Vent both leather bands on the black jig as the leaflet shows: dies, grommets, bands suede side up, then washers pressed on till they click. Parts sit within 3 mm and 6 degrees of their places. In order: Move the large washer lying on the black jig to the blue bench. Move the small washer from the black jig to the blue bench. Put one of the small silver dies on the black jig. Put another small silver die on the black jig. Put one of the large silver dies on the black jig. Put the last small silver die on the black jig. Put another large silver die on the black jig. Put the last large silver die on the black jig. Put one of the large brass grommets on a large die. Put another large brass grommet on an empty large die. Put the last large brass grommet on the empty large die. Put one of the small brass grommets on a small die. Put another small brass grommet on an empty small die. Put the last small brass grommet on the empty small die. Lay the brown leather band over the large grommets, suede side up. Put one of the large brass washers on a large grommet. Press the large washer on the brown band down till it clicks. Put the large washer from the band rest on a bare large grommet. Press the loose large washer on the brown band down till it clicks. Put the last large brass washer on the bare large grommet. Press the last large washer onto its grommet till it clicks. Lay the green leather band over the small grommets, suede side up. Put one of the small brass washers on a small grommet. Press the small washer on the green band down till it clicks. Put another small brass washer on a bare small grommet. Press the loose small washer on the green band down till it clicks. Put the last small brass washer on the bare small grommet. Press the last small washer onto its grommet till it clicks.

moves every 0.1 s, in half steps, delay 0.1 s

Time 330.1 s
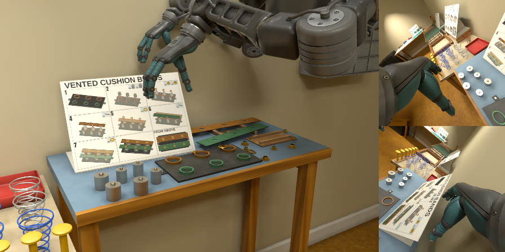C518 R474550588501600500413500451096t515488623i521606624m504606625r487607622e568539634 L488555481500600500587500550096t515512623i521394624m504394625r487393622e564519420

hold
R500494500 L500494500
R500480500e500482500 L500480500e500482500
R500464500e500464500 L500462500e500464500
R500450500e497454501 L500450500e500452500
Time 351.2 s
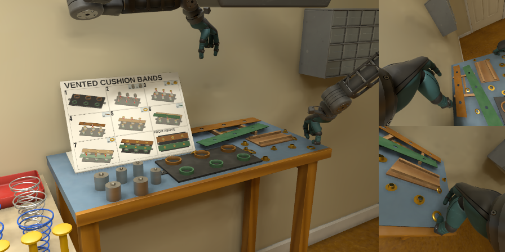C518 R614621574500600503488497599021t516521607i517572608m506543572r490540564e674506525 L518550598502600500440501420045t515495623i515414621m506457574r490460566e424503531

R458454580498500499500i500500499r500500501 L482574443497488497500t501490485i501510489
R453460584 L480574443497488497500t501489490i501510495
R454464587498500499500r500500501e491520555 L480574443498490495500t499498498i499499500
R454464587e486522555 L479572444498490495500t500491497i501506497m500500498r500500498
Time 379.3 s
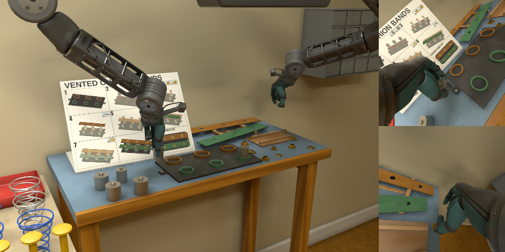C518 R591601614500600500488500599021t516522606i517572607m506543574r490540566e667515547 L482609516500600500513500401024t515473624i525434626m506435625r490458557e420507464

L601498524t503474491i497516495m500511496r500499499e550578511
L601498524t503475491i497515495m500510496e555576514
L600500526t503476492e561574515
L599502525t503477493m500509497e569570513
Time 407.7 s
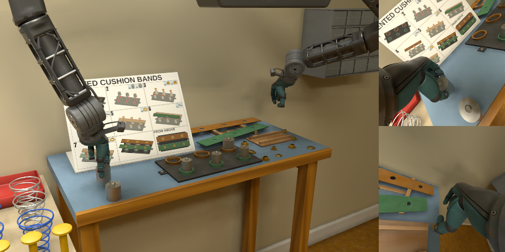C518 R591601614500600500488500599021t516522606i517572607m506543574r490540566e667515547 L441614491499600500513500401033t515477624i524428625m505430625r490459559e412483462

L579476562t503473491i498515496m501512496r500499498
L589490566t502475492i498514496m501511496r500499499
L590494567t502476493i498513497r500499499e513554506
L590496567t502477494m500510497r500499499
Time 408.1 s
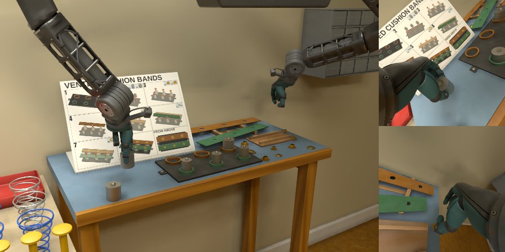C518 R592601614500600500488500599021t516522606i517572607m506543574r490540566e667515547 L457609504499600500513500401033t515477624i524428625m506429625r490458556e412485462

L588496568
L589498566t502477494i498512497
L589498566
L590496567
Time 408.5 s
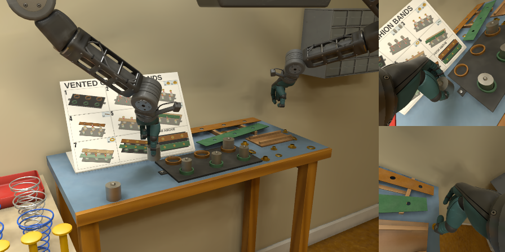C518 R591601614500600500488500599021t516522606i517572607m506543574r490540566e667515547 L476610518499600500513500401033t515477624i524428625m506429625r490457555e416499464

L590496567t502476493i498513497m500511496e540580527
L588496568500502500500t502475493e544580533
L588498568t502475492i498514497e552578536
L587502565t502474492m500512496e558576537
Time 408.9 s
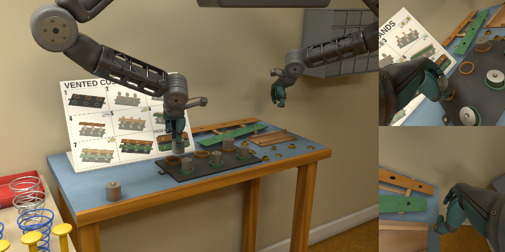C518 R591601614500600500488500599021t516522606i517572607m506543574r490540566e667515547 L494610533499600500512500401033t515477624i524428625m506429625r490457555e425516469

L582506561501500498500e561570541
L561512545
L538516528
L515514511
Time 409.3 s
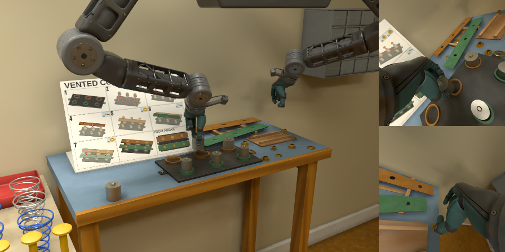C518 R592601614500600500488500599021t516522606i517572607m506543574r490540566e667516547 L509612544500600500513500401033t515477624i525428626m506429625r490457555e436530476

L504504506t503476492m500511496
L499498502
L500498500
hold
Lt503474492i497515496m499512496
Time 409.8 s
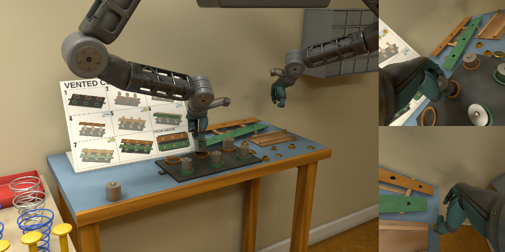C518 R591601614500600500488500599021t516522606i517572607m506543574r490540566e667515547 L510614545500600500513500401033t515477624i525428626m506429625r490457555e439533478

Lt503473492
hold
hold
L505504504
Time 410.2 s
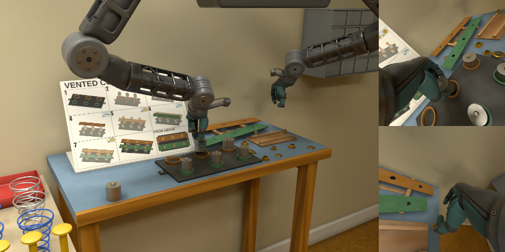C518 R591601614500600500488500599021t516522606i517572607m506543574r490540566e667515547 L510614545500600500513500401033t515477624i524428626m505429625r490457555e439533478

L508510506
L508514506
L504516502t502474492
L500518500
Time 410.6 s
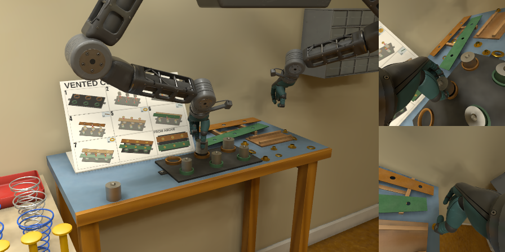C518 R592601614500600500488500599021t516522606i517572607m506543574r490540566e667515547 L512616546500600500513500401033t515477624i524428626m505429625r490457555e440534478

L500516500
L500508500
L500502500
hold
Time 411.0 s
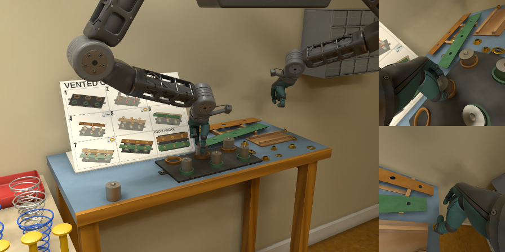C518 R591601614500600500488500599021t516522606i517572607m506543574r490540566e667515547 L511619546500600501513501401033t515477624i524428626m505429625r490457555e442535478

hold
L500502500t501480495i499511497m501509497
Lt500493499i500504499m500503499
Lt500501500i500499500m500499500
Lt500503500i499497500m500497500
Lt500504500i499495500m500495500
Lt500509500i500491500m500491500r500502505
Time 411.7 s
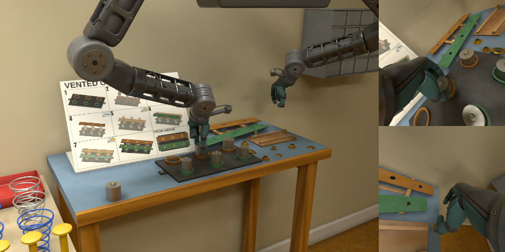C518 R591601614500600500488500599021t516522606i517572607m506543574r490540566e667515547 L511619546500600501513501401039t515480624i523426625m505427625r490457555e442535478

Lt500507500i500494500m501494500r500503506
Lt501504500i500498500r500502507
L500496500i500501500r500500505
L500482500t500499500r500500504
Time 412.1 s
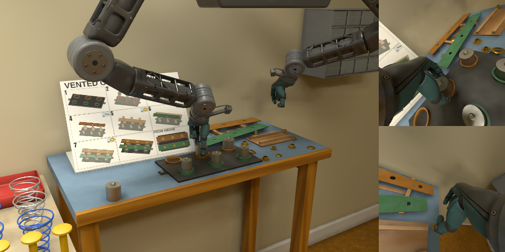C518 R591601614500600500488500599021t516522606i517572607m506543574r490540566e667516547 L512619546500600500513500401052t515487624i523419625m506420625r490460563e442535478

L500466500t500503500i500497500m500496500
L498454499i500496500e484486502
L494446495r500500501
L477440479499502502500
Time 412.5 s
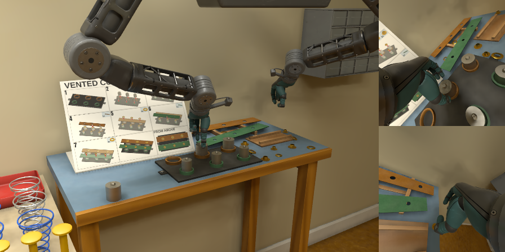C518 R592601614500600500488500599021t516522606i517572607m506543574r490540566e667515547 L511610545500600501512501401058t515489624i523416626m506416625r490460566e438532478

L461440456
L440456438500504500500
L432478428
L425492422500504500500
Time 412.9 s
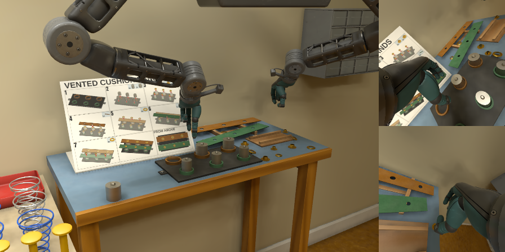C518 R591601614500600500488500599021t516522606i517572607m506543574r490540566e667515547 L502601536500600501510501401059t515490624i523416626m506416625r490460566e430524472

L426498421498504499500
L424502420500504500500e449410477
L424502420500504500500
L423500422
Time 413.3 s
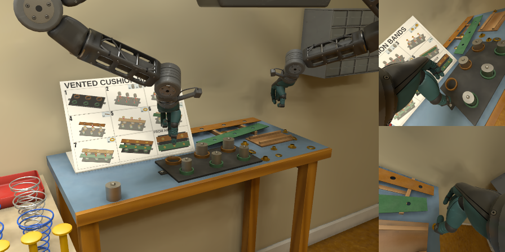C518 R591601614500600500488500599021t516522606i517572607m506543574r490540566e667515547 L487601519500600501507501400059t515490624i523416626m506416625r490460566e419505465

L426500421500504500500
L426502421
L426502421500504500500
L423502422
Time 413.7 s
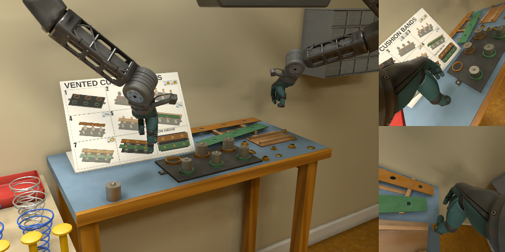C518 R591601614500600500488500599021t516522606i517572607m506543574r490540566e667515547 L472601502500600501505501400059t515490624i523416626m506416625r490460566e413488462

L424502420500504500500
L426504421
L427510423498504499500
L435530431
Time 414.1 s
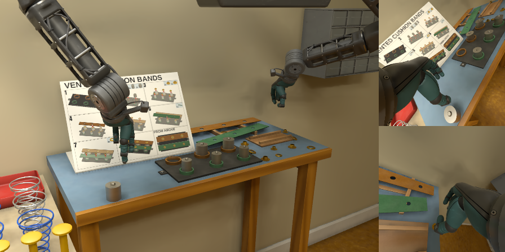C518 R591601614500600500488500599021t516522606i517572607m506543574r490540566e667515547 L456601486500600501502501400059t515490624i523416626m506416625r490460566e410477462

L444548440500504500500
L467554461
L485544484
L496526498
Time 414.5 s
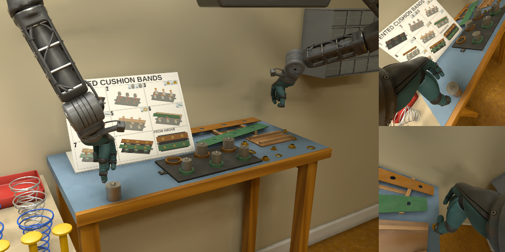C518 R591601614500600500488500599021t516522606i517572607m506543574r490540566e667515547 L447610475501600500500500400059t515490624i523416626m506416625r490460566e411479461

L498512499
hold
hold
hold
hold
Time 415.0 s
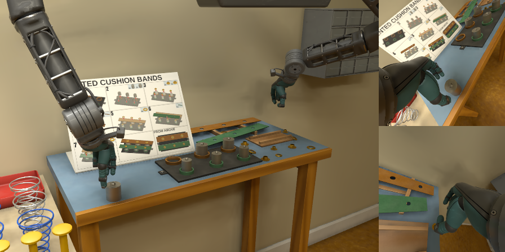C518 R591601614500600500488500599021t516522606i517572607m506543574r490540566e667515547 L446613475500600500500500400059t515490624i523416626m506416625r490460566e412482460

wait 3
L511508500
L521518498
L521526498
L512528499
L503528499
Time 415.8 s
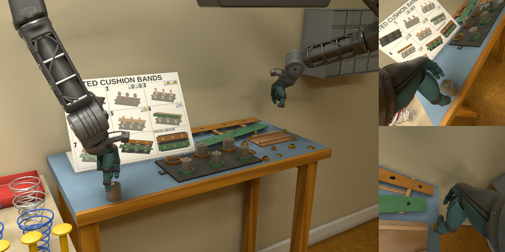C518 R592601614500600500488500599021t516522606i517572607m506543574r490540566e667515547 L449616474500600500500500400059t515490624i523416626m506416625r490460566e413486459

L500524500
L500514500
hold
hold
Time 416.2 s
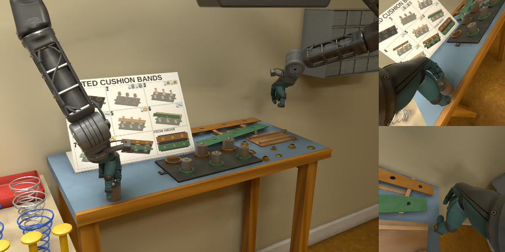C518 R591601614500600500488500599021t516522606i517572607m506543574r490540566e667515547 L450621474500600500500500400059t515490624i523416626m506416625r490460566e415490459

L500500500t500493500i500506500m500506500
Lt500487500i500512500m500512500
Lt500488500i500512500m500512500
Lt500497500i500504500m500504500
Lt501491498i500505499m500504499r500500499
